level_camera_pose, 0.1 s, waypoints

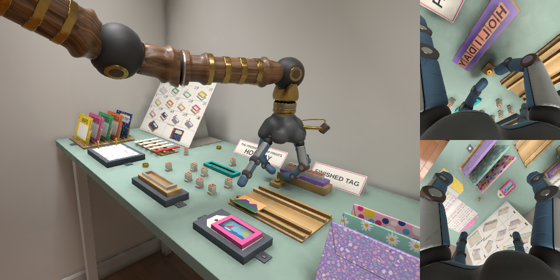R 386 68 279, -7 98 20, 72 -9 68, 195, tips 0 -110 179, 109 0 179, 0 109 179, -109 0 179. L 201 297 706, 0 100 0, 62 0 -79, 28, tips 0 27 163, 144 0 159, 0 -21 163, -146 0 158. Camera 329, 1 27 96, 100 -2 0
R596517320493598520572491568195t500500500i500500500m500500500r500500500 L550574426500600500562500421028t500500500i500500500m500500500r500500500

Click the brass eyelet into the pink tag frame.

L550575427499600500561500421023t500496501i502500498m500503500
